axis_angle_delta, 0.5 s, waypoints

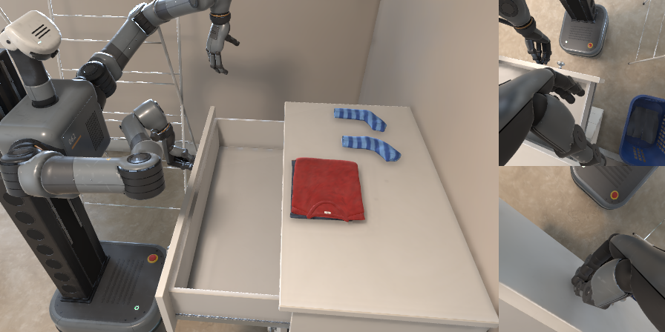R 408 90 101, 88 0 -47, -47 -1 -88, 0, tips 17 46 121, 24 54 126, 6 52 125, -13 52 121. L 492 371 353, 40 46 -79, 51 61 61, 90, tips 16 7 124, 28 -100 125, 6 -100 125, -17 -100 121. Camera 673 -823 931, -7 74 -67, 100 9 -1

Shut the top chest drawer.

right position: 11.2 0.0 -0.2; rotation: -0.37 -0.69 -0.62 0.2; thumb: 0.4 2.5 -1.4; index: -0.2 -2.1 -1.0; middle: 0.0 -1.0 -0.5; ring: 0.0 0.0 0.0
left position: 0.4 0.0 -0.2; rotation: -0.14 0.99 -0.04 0.2; gripper: 8.9; thumb: 0.0 0.0 0.0; index: 0.0 0.1 0.0; middle: 0.0 0.0 0.0; ring: 0.0 0.0 0.0
